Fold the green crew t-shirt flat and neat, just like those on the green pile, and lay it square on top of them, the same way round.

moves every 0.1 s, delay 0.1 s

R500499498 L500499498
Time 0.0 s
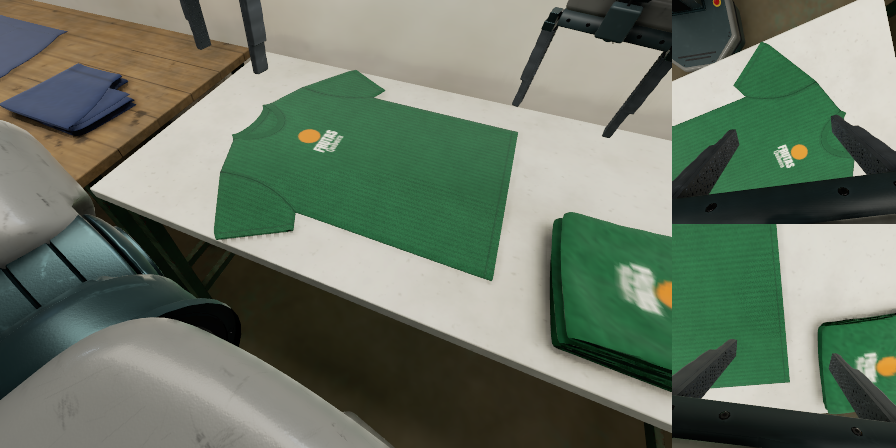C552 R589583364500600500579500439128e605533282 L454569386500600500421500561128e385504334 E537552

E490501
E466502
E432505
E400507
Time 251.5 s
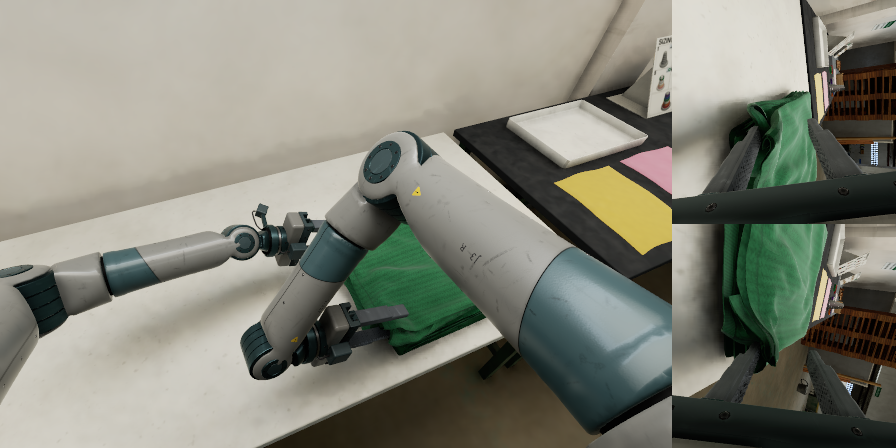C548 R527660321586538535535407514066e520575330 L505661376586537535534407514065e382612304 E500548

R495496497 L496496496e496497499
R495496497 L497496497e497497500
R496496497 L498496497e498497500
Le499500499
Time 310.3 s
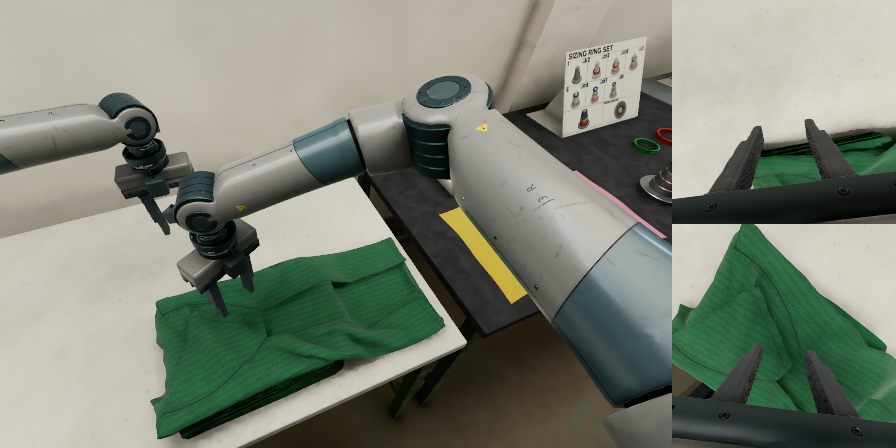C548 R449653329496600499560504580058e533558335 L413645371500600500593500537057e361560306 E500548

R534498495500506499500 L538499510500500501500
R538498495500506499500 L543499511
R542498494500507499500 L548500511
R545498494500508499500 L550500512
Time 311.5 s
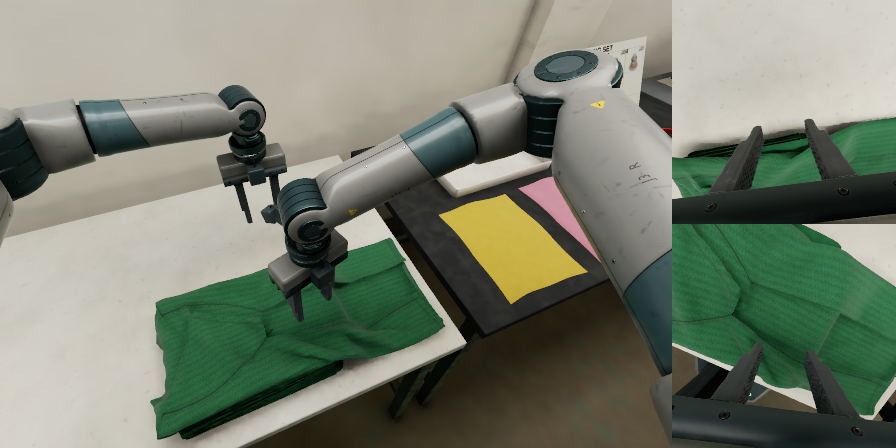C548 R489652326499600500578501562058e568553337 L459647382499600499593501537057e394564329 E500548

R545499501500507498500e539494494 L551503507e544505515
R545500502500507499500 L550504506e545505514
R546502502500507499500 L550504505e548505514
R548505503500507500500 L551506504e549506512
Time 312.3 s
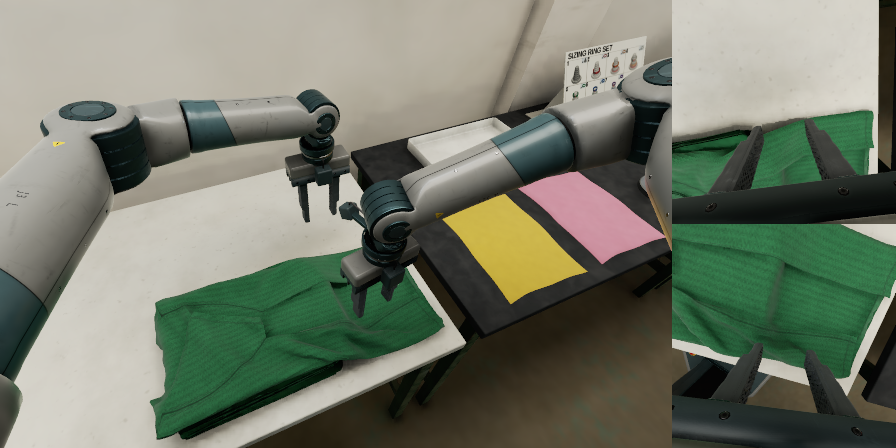C548 R519656328499600500587500550058e596552330 L492652386499600499593501537057e425568337 E500548

R547517503500506499500e540508482 L553519500
R544518503500506499500e537509483 L551523499
R539520503500507500500e532510483 L548525499
R535521503500507500500 L544526499
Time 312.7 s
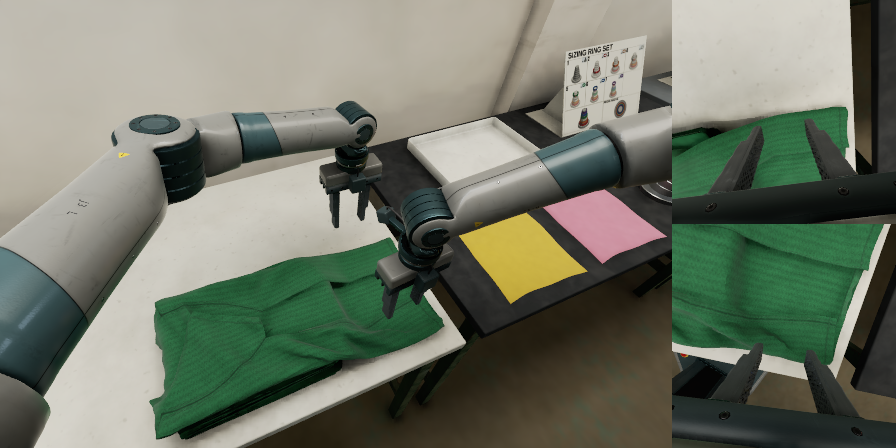C548 R534661329500600500590500543058e609555324 L509659386499600499593501537057e442573337 E500548

R529522502500506500500 L538527498e552519491
R523521502500505500500 L531527499
R517522501 L523527499
R512524501 L517527499
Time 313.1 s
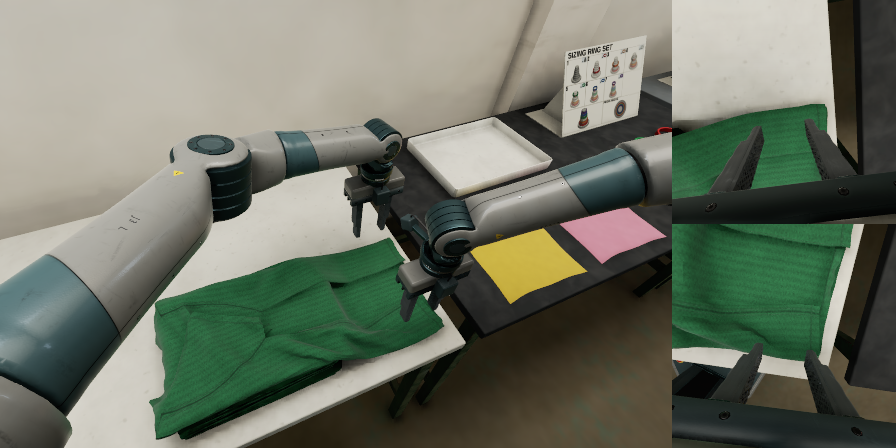C548 R542669330499600500593501538058e615559320 L520669386499600499593501537057e457580333 E500548

R508524501 L512526499
R506523500 L509524499
R504519500 L506521498
R502515499 L503516498
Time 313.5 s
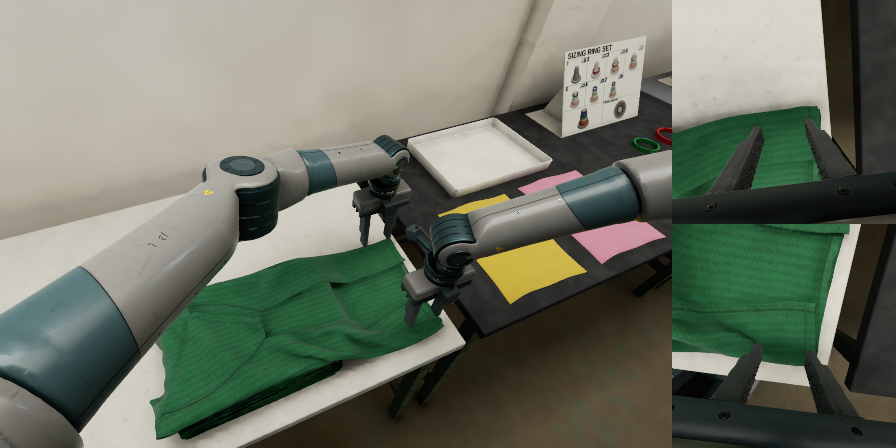C548 R545677330500600499593501537058e616564319 L524677386499600499593501537057e465585330 E500548

L501510498
R500504499
hold
L499499498
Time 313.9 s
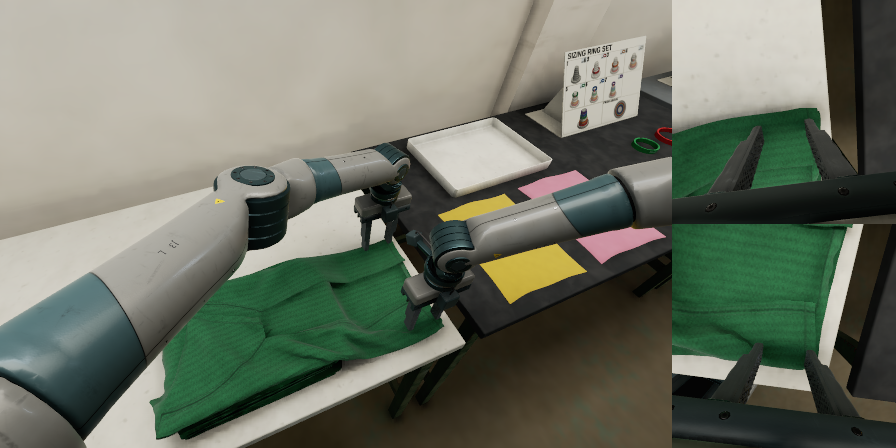C548 R546680331500600500593501537058e616566319 L524680386499600500593501537057e467587329 E500548

hold
hold
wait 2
R497499499 L497498498
L496498498
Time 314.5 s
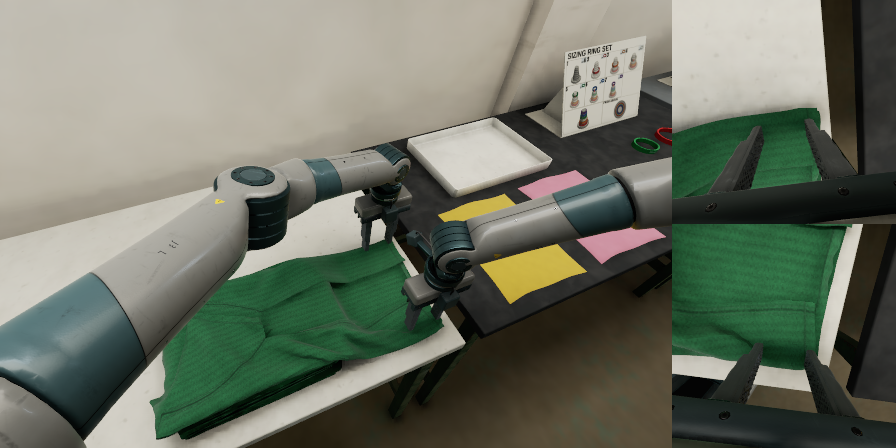C548 R546680331500600500593500537058e616566319 L525680386499600500593501537057e466587329 E500548

hold
hold
hold
L499499498
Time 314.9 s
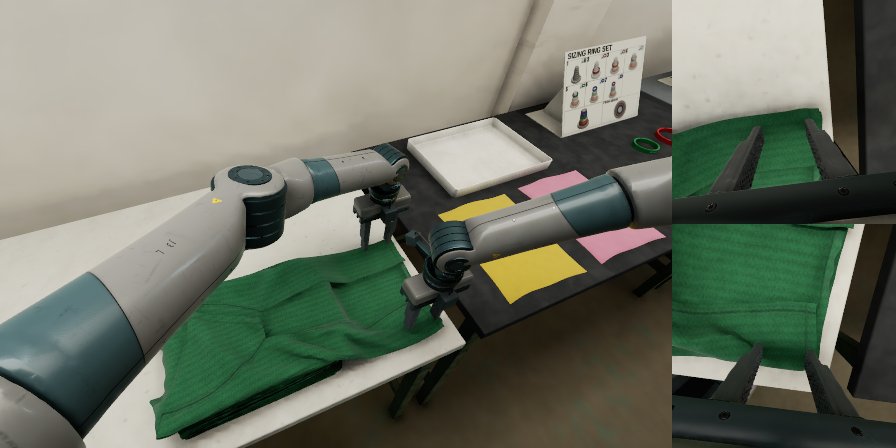C548 R545680331500600500593500538058e616566319 L524680386499600500593501537057e465587329 E500548

R500502499 L500502498
R501505499 L501505499500500499500
R502509499 L503508499
R502510500501500499500 L503509499
R503510500 L504509499
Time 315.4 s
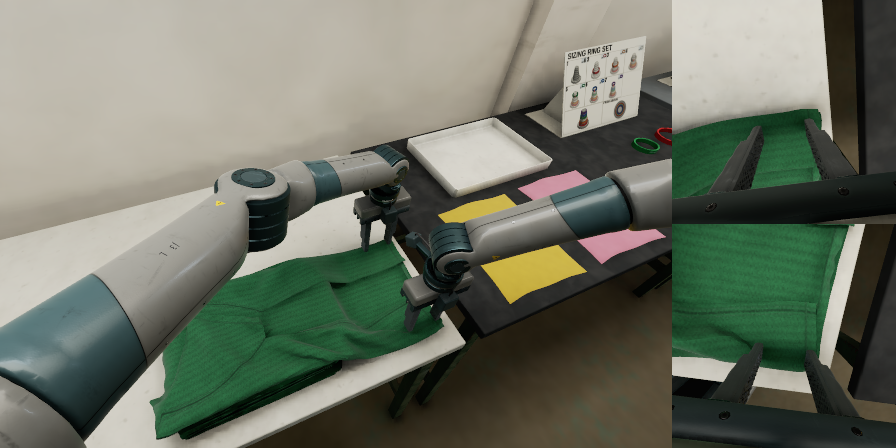C548 R546682331500600500593500537058e616568319 L525682386500600500593500537057e468589328 E500548

R502509499 L503508499
R501506499 L501505499
R500503499
hold
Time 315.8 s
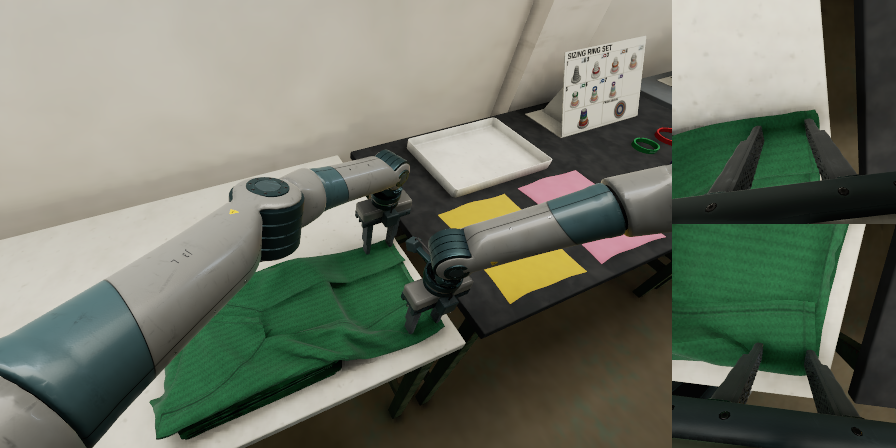C548 R546685331500600500593499538058e615570319 L526685387500600499593500537057e472590326 E500548

hold
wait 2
R499501499 L498501498
R499502499 L498503498
R499502499 L498504497
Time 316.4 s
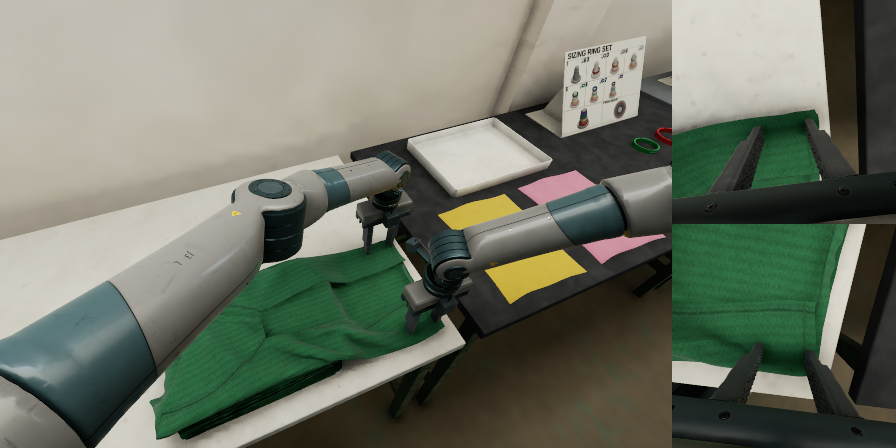C548 R547685331500600501593499537058e615570319 L526686387500600500593500537057e473591326 E500548

L499503497
hold
R499501499
hold
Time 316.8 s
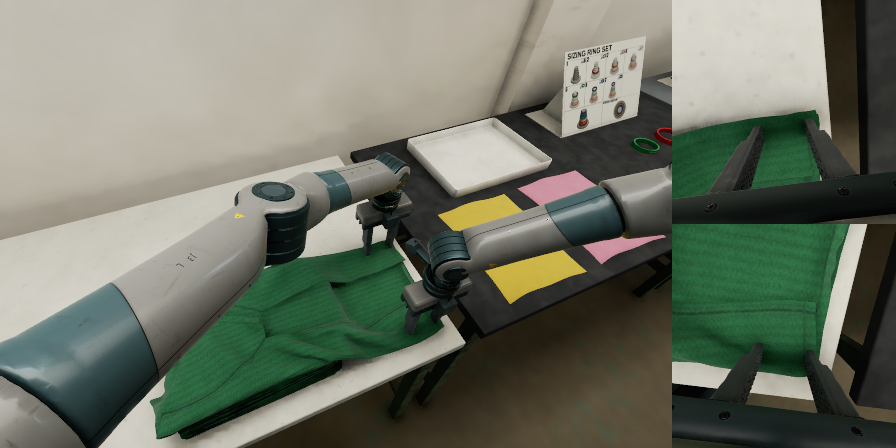C548 R547686331500600501593499537058e615570319 L526686387500600500593500537057e474591325 E500548

hold
R499501500
hold
R500501499
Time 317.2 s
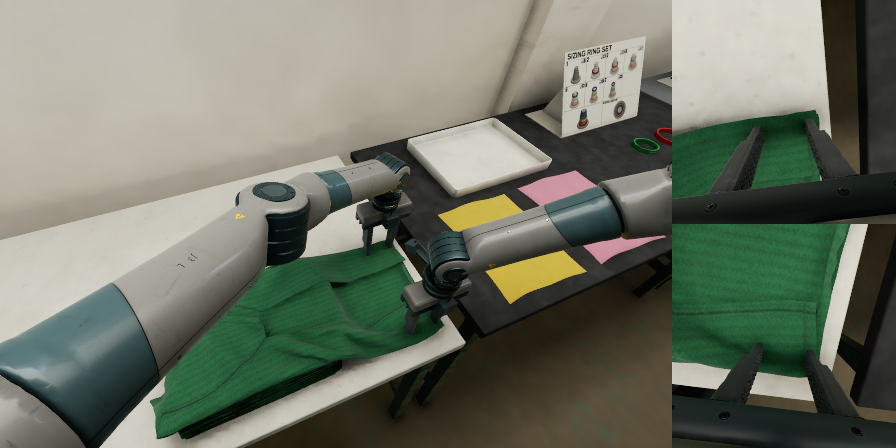C548 R547686331500600501593499537058e615571319 L526686387500600500593500537057e474591325 E500548

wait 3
R499501499
R499502499 L498501497500500499500
hold
hold
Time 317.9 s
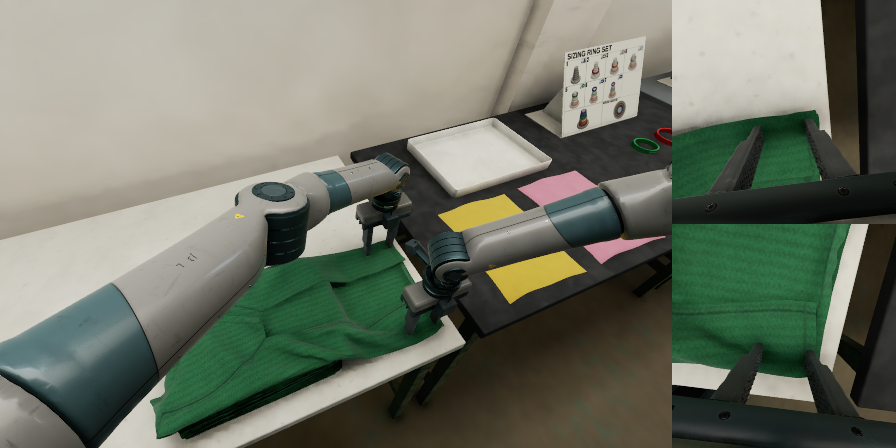C548 R547686331500600501593499537058e615571319 L526686387501600500593500537057e473591326 E500548

hold
R500502499
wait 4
R500502499500500500493 L499501498500500500493
hold
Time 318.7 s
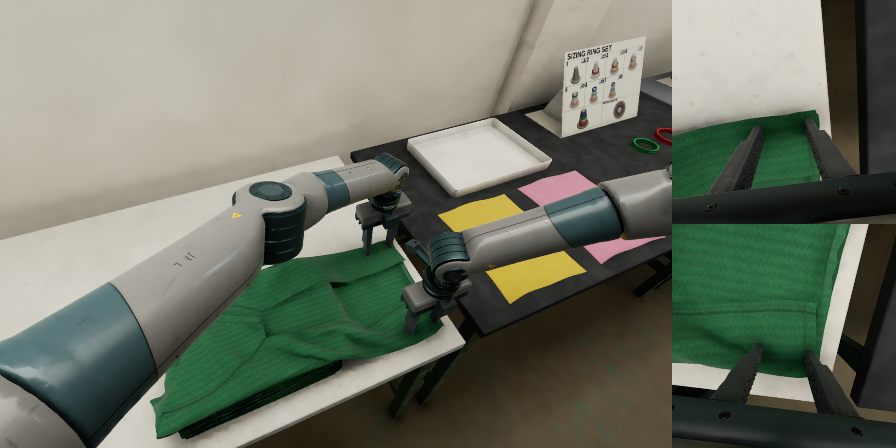C548 R547686331500600501593499537052e615571319 L526686387501600500593499537053e473591326 E500548

R499502499500500500493 L499502497500499500493
L498502497
R499502499500500500493 L498501497500500500493
hold
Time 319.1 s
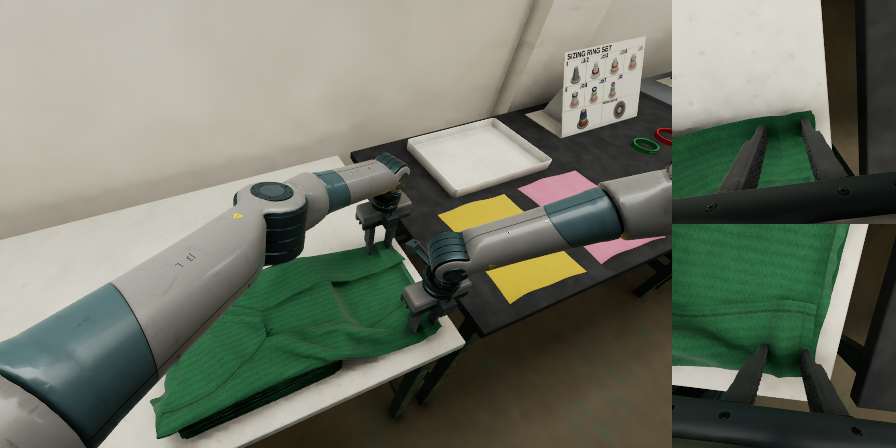C548 R547686331500600501593499537039e615571319 L526686387501600500593499538040e473591326 E500548

R500502499500500500493 L498502498500500500493
hold
R500502499500500500493 L498501497500500500493
hold
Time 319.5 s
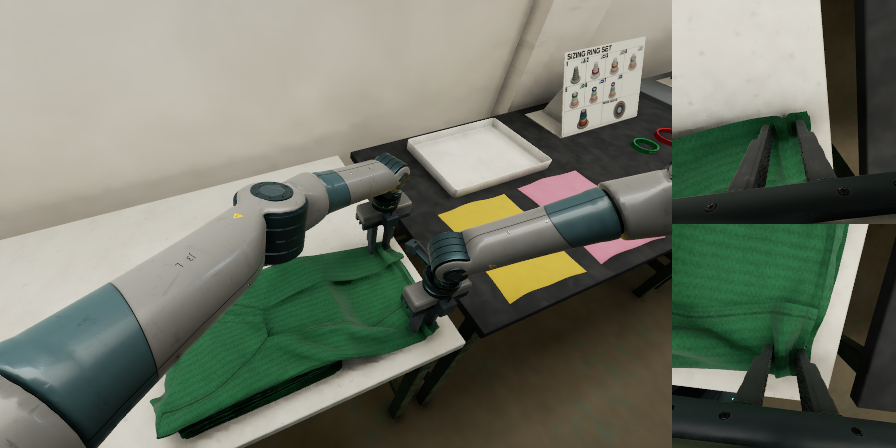C548 R547686331500600501593500538026e615571319 L526686387501600500593499538027e473591326 E500548

R500502499499500500493 L497501497500500500493
hold
R499502499500500500493 L497502498500500500493
hold
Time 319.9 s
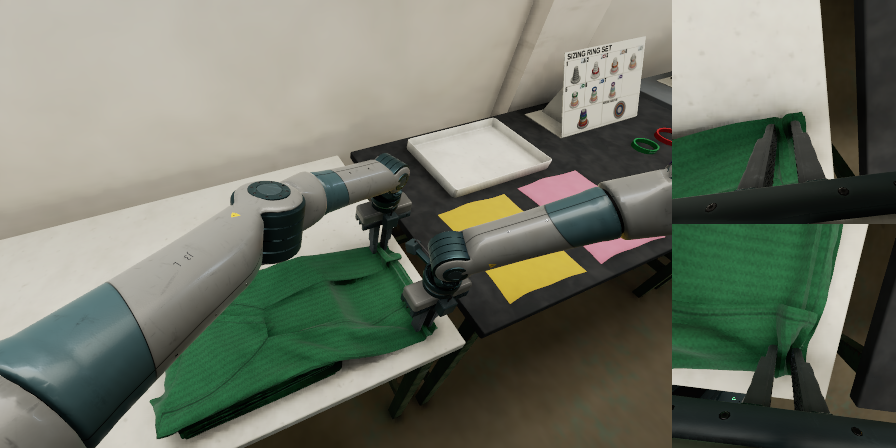C548 R547686331500600500593500537015e615571319 L526686387501600501593499537015e472591326 E500548

R500502499500500500494 L498501498499500500494
hold
R500502499500500500496 L498502497499500500496
hold
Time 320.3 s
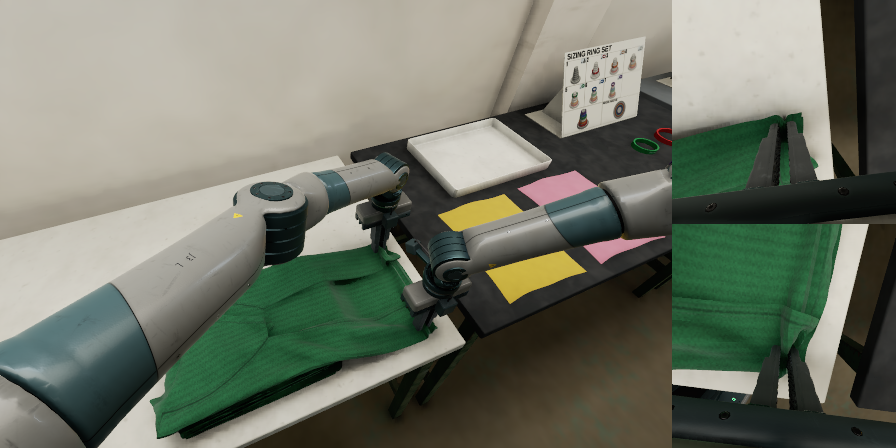C548 R547686331500600500593500538010e615571319 L526686387501600500593499537008e473591326 E500548

hold
hold
R500502499500500499497 L498502497500500500497
L498502497500500500504
R500502499500500500497
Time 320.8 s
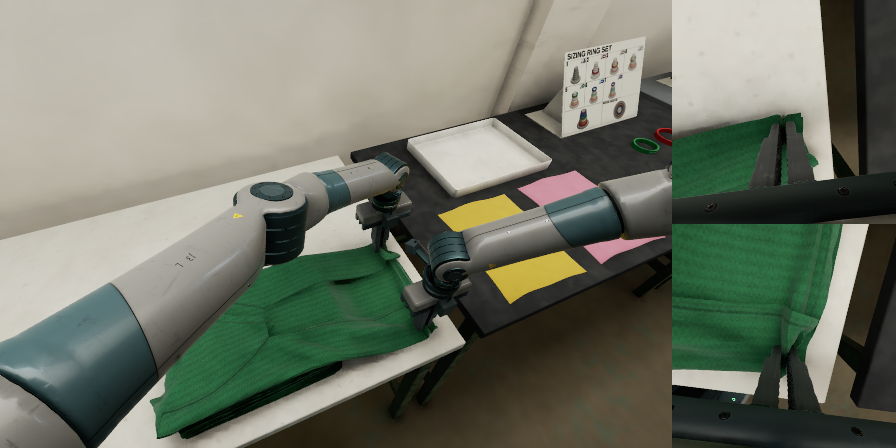C548 R546686331500600501593499538009e615571319 L526686387501600500593499537007e473591326 E500548

R500502499500501500497
L498501497
R500502499500500500497
hold
hold
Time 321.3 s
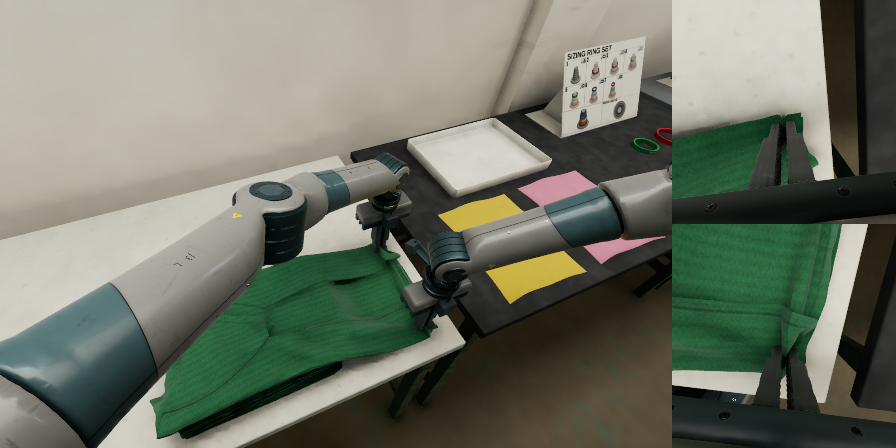C548 R546686331500600501593500538008e615571319 L526686387501600500593499537008e473591326 E500548

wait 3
R502497499499501499500 L495497497
R503491499 L493491496
R501482499 L491482495
R498473498500500498500 L492472494501499499500
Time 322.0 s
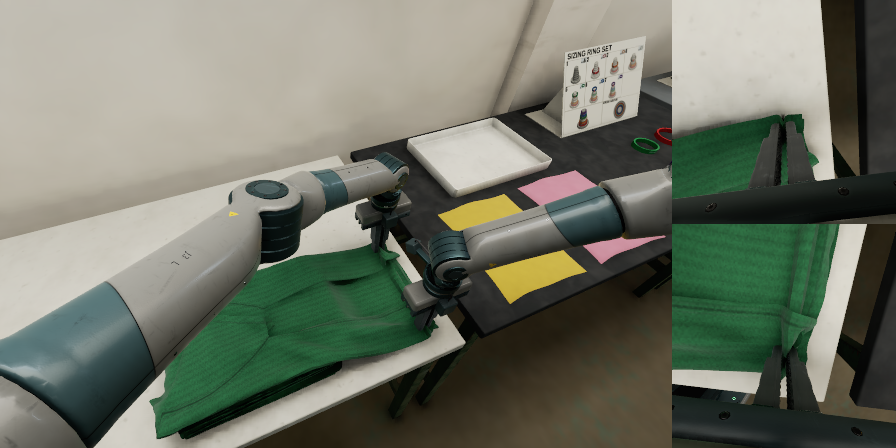C548 R547685331501600500593500537008e616569318 L525685387501600500593499537008e468590328 E500548

R494465497501500497500 L492464494501499498500
R492461495501500497500 L491459494501500497500
R490459495501500497500 L490458493500500497500
R490459494501500497500 L489457494500500497500e468476511
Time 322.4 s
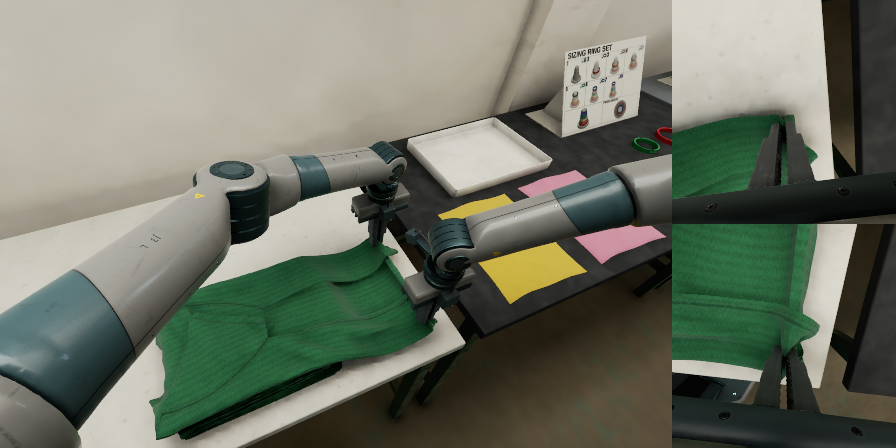C548 R546674330503600501593497537008e615562319 L523674385503600502593497538007e455584333 E500548

R488458494501500497500e489473509 L488458493500500497500
R487458493501500496500 L486458493501500497500
R485459492501500496500 L484458492501500497500
R483460492501500497500 L483459491501500497500
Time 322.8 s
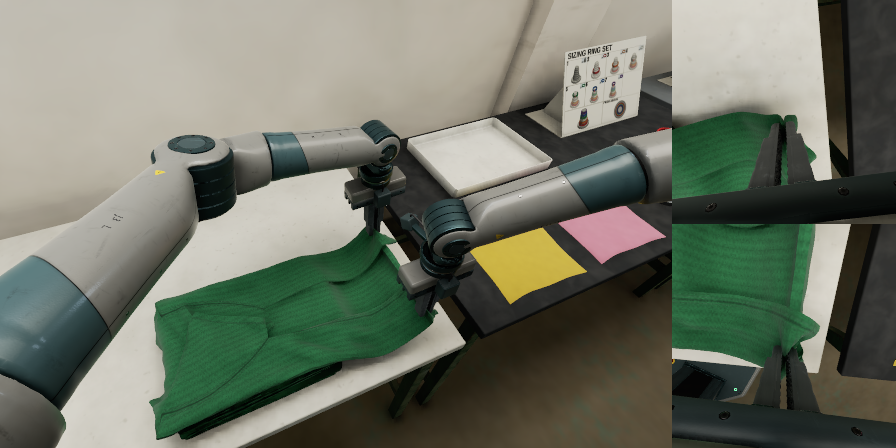C548 R542661329506600502593493537008e612553322 L519661383506600503592493538007e443576336 E500548

R483460492501500497500 L483460491500500497500
R483461491501500497500 L482461491500500497500
R481462491501500496500e476472510 L482462490501500496500
R480463490501500496500e473472510 L480463490501500496500e465481500
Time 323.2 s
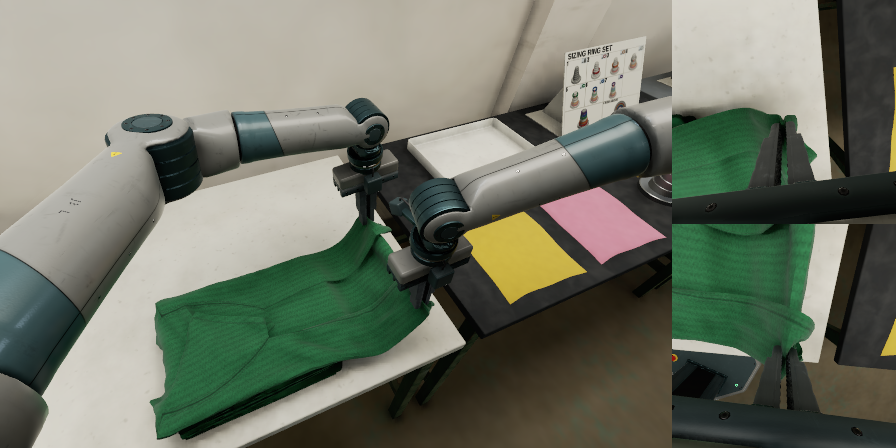C548 R537648326510599504592490537008e606545325 L514648381509599504592490538007e432569337 E500548

R478463490501500496500e470472510 L478463489501500496500
R477464489501500496500 L477463489501500496500
R476465489502500496500 L476464488501500496500
R475466488502500496500 L475466488501500496500
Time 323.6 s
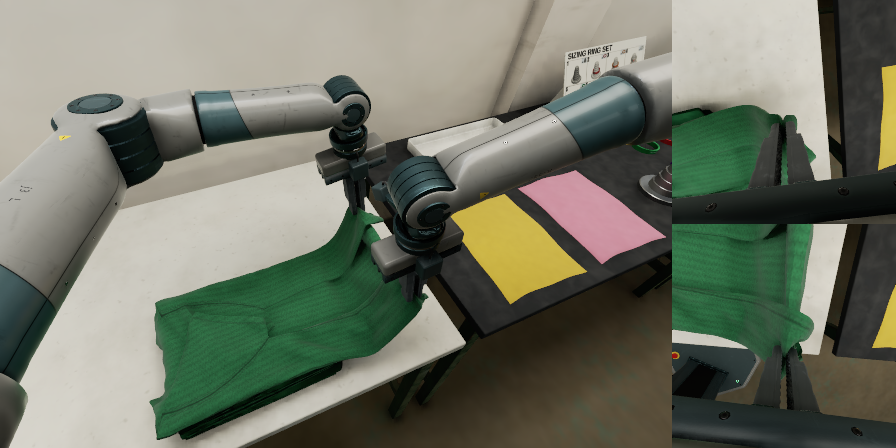C548 R530637323514599505592485537008e597536328 L508636378514599506591485538007e420563337 E500548

R476469488501500496500 L476468488501500497500
R477472489501500496500 L477472489501500497500
R481478491 L481478490
R486483493501500498500 L486483493500500498500
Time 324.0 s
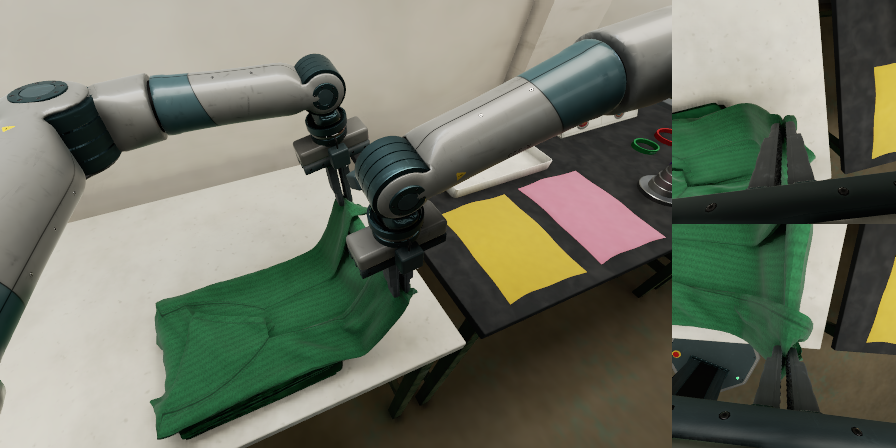C548 R523627320518598507591480537008e587529330 L500627375518598508591481537007e409559335 E500548

R492490495 L492489495
hold
hold
hold
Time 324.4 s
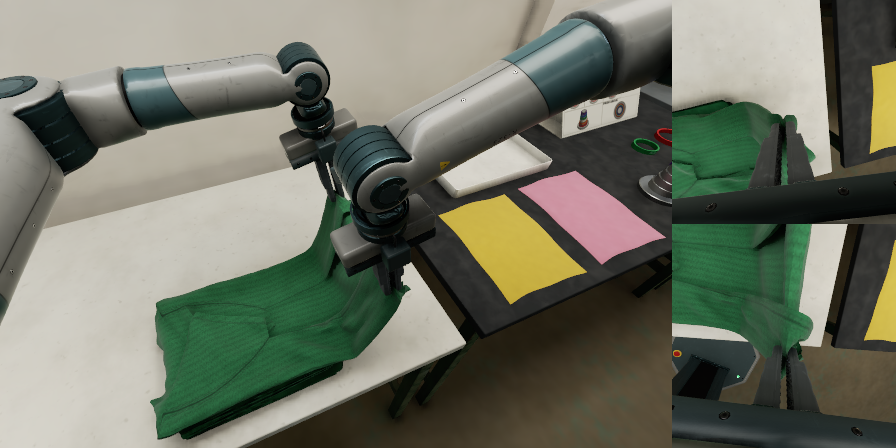C548 R520624319519598507591479537008e584527330 L497623373519598507590480537007e407558334 E500548

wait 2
L500500499
L501500499
R501499499
hold
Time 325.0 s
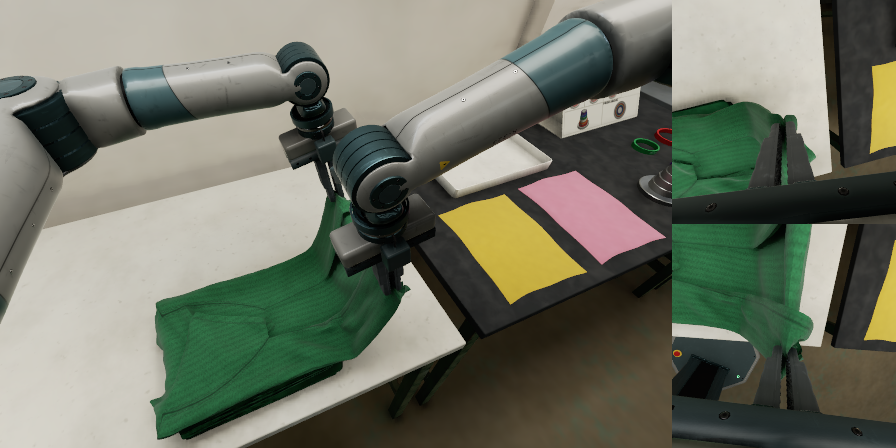C548 R520624319519598507591479537008e584527330 L497624373519598507590480537007e407558334 E500548

hold
hold
hold
L500499499501500500504 B499501500
B497508500
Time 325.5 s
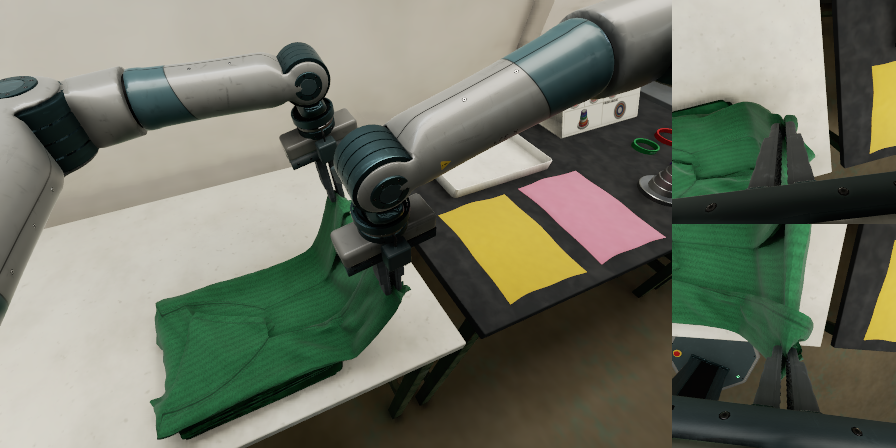C548 R520624319519598507591479537008e584527330 L498624373519598507590480537007e407558334 E500548

B493520500
B489532500
B485543500
B481551500
